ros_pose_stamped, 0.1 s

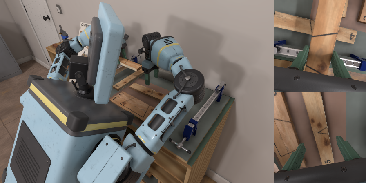R 524 -17 125, 0 0 -100, 100 10 0, 73. L 555 254 141, 0 -26 -97, -100 -2 0, 50. Base. Camera -39 -480 612, 55 57 -61, 68 -73 -6
right_pose: {position: {x: 0.5235, y: -0.0166, z: 0.1251}, orientation: {x: -0.671, y: -0.741, z: 0.000, w: 0.003}}
right_gripper: {position: 0.0732}
left_pose: {position: {x: 0.5548, y: 0.2542, z: 0.1410}, orientation: {x: 0.707, y: -0.695, z: 0.093, w: 0.093}}
left_gripper: {position: 0.0502}
base: {forward: 0.0000, left: 0.0000, turn_left: 0.000}

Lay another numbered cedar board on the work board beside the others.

right_pose: {position: {x: 0.5235, y: -0.0165, z: 0.1201}, orientation: {x: -0.672, y: -0.741, z: 0.000, w: 0.002}}
left_pose: {position: {x: 0.5548, y: 0.2541, z: 0.1413}, orientation: {x: 0.707, y: -0.695, z: 0.093, w: 0.094}}
left_gripper: {position: 0.0405}
